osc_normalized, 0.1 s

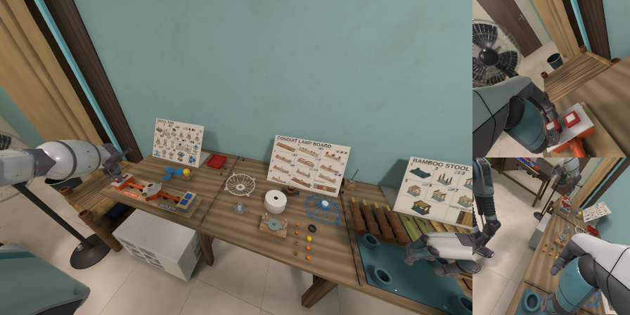R 486 -429 1020, 0 -1 -100, 8 100 -1, 27, tips 21 25 154, 22 91 155, 9 55 92. L 532 930 887, 1 1 -100, -3 -100 -1, 19, tips 21 -39 153, 34 -78 155, 9 -78 155. Base. Camera 130 29 1549, 76 27 -60, 34 -94 0

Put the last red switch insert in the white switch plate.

[0.000, 0.000, 0.000, 0.000, 0.000, 0.000, 0.54, 0.000, 0.000, 0.000, 0.000, 0.000, 0.000, 0.000, 0.000, 0.000, 0.003, 0.000, -0.015, 0.000, 0.000, 0.000, 0.93, 0.000, 0.000, 0.000, 0.000, 0.000, 0.000, 0.000, 0.000, 0.000, 0.000, 0.000, 0.000]
